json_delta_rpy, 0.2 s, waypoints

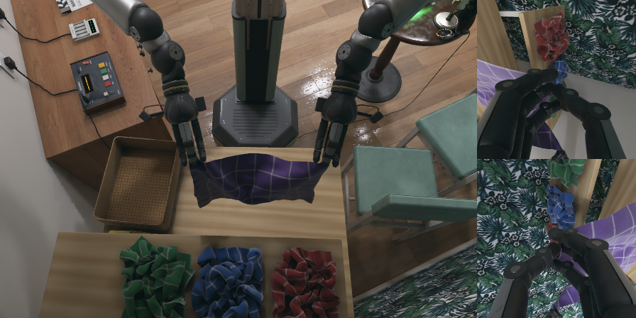R 737 -163 1300, 85 24 -46, -44 -13 -89, 0, tips 0 -4 145, 23 -1 145, 0 12 149, -23 -5 144. L 733 148 1298, 85 -21 -47, 46 -12 88, 0, tips 0 3 144, 23 -7 145, 0 -10 149, -23 5 144. Base. Camera 1026 -30 2008, -38 -3 -93, -3 100 -3

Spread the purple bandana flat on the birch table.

{"right": {"position": {"x": 3.7, "y": 0.8, "z": -2.0}, "rotation": {"roll": 0.1, "pitch": -0.1, "yaw": -0.4}, "thumb": {"thumb_x": 0.0, "thumb_y": 11.8, "thumb_z": -6.0}, "index": {"index_x": 0.0, "index_y": 0.5, "index_z": 0.3}, "middle": {"middle_x": 0.0, "middle_y": -13.3, "middle_z": -4.8}, "ring": {"ring_x": 0.0, "ring_y": -0.4, "ring_z": -0.2}}, "left": {"position": {"x": 6.4, "y": 11.8, "z": -2.4}, "rotation": {"roll": 0.0, "pitch": 0.0, "yaw": -0.5}, "thumb": {"thumb_x": 0.0, "thumb_y": -9.4, "thumb_z": -5.0}, "index": {"index_x": 0.0, "index_y": 0.3, "index_z": -0.1}, "middle": {"middle_x": 0.0, "middle_y": 11.9, "middle_z": -5.0}, "ring": {"ring_x": 0.0, "ring_y": 0.3, "ring_z": -0.2}}}
